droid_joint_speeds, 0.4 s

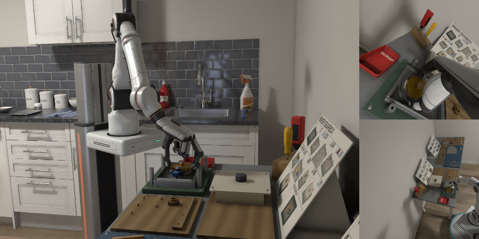R joints 28 16 125 52 41 -121, 542 -113 62, 0 0 -100, 86 51 0, 74, tips 22 17 177, 34 112 178, 9 112 178, -14 61 79, -31 60 72. Torso joints 554. Base. Camera 1460 -1108 471, -67 72 -17, 74 68 -2

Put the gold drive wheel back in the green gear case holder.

[0.00, -0.01, 0.01, 0.00, 0.00, 0.00, 0.42, -0.002, -0.057, 0.005, 0.003, 0.028, 0.002, 0.000, 0.030, 0.005, 0.000, 0.000, 0.000, 0.000, 0.000, 0.000, 0.000, 0.000, 0.000, 0.000]
